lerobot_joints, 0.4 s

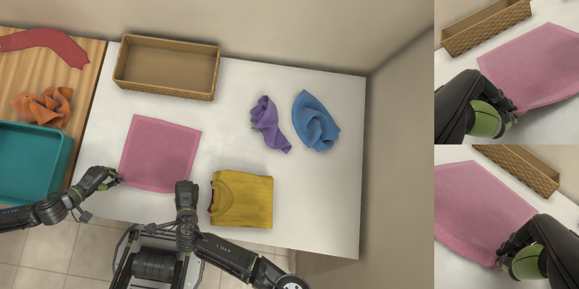R joints 79 57 -107 130 21 -56 92, 430 -139 26, 11 19 -98, 98 15 14, 0, tips 17 41 124, 22 55 127, 4 48 124, -13 47 122, -28 49 109. L joints 49 53 -72 127 26 -56 75, 431 93 28, 7 -33 -94, -97 18 -14, 0, tips 17 -39 125, 22 -52 126, 4 -45 125, -13 -47 122, -27 -49 109. Torso joints 350. Base. Camera 445 -270 897, 19 3 -98, 15 -99 0
{"right_j1.pos": 79.0, "right_j2.pos": 56.9, "right_j3.pos": -106.7, "right_j4.pos": 129.8, "right_j5.pos": 21.0, "right_j6.pos": -56.0, "right_j7.pos": 91.9, "right_grip.pos": 0, "right_thumb_x.pos": 17.1, "right_thumb_y.pos": 41.1, "right_thumb_z.pos": 124.5, "right_index_x.pos": 22.0, "right_index_y.pos": 54.8, "right_index_z.pos": 126.9, "right_middle_x.pos": 4.3, "right_middle_y.pos": 48.2, "right_middle_z.pos": 124.4, "right_ring_x.pos": -12.8, "right_ring_y.pos": 46.6, "right_ring_z.pos": 122.0, "right_little_x.pos": -27.9, "right_little_y.pos": 49.0, "right_little_z.pos": 109.4, "left_j1.pos": 49.0, "left_j2.pos": 52.6, "left_j3.pos": -72.4, "left_j4.pos": 126.8, "left_j5.pos": 26.4, "left_j6.pos": -56.2, "left_j7.pos": 74.9, "left_grip.pos": 0, "left_thumb_x.pos": 16.8, "left_thumb_y.pos": -38.5, "left_thumb_z.pos": 124.6, "left_index_x.pos": 21.7, "left_index_y.pos": -51.6, "left_index_z.pos": 126.1, "left_middle_x.pos": 4.3, "left_middle_y.pos": -44.6, "left_middle_z.pos": 124.8, "left_ring_x.pos": -12.6, "left_ring_y.pos": -46.8, "left_ring_z.pos": 121.6, "left_little_x.pos": -27.3, "left_little_y.pos": -49.2, "left_little_z.pos": 109.0, "t1.pos": 349.6, "forward.pos": 0.0, "left.pos": 0.0, "turn_left.pos": 0.0}

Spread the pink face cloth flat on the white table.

{"right_j1.pos": 78.9, "right_j2.pos": 57.0, "right_j3.pos": -106.9, "right_j4.pos": 129.7, "right_j5.pos": 21.4, "right_j6.pos": -55.4, "right_j7.pos": 91.3, "right_grip.pos": 0, "right_thumb_x.pos": 23.2, "right_thumb_y.pos": 88.5, "right_thumb_z.pos": 91.9, "right_index_x.pos": 17.6, "right_index_y.pos": 20.3, "right_index_z.pos": 108.6, "right_middle_x.pos": 5.4, "right_middle_y.pos": 35.9, "right_middle_z.pos": 116.8, "right_ring_x.pos": -12.8, "right_ring_y.pos": 46.6, "right_ring_z.pos": 122.0, "right_little_x.pos": -27.7, "right_little_y.pos": 49.4, "right_little_z.pos": 109.4, "left_j1.pos": 48.7, "left_j2.pos": 52.6, "left_j3.pos": -72.5, "left_j4.pos": 127.0, "left_j5.pos": 25.9, "left_j6.pos": -56.4, "left_j7.pos": 75.0, "left_grip.pos": 0, "left_thumb_x.pos": 22.6, "left_thumb_y.pos": -86.4, "left_thumb_z.pos": 92.3, "left_index_x.pos": 17.6, "left_index_y.pos": -20.6, "left_index_z.pos": 109.2, "left_middle_x.pos": 5.9, "left_middle_y.pos": -32.9, "left_middle_z.pos": 116.6, "left_ring_x.pos": -12.6, "left_ring_y.pos": -47.4, "left_ring_z.pos": 121.7, "left_little_x.pos": -27.3, "left_little_y.pos": -50.0, "left_little_z.pos": 108.9, "t1.pos": 349.6, "forward.pos": -0.1, "left.pos": 0.0, "turn_left.pos": 0.0}
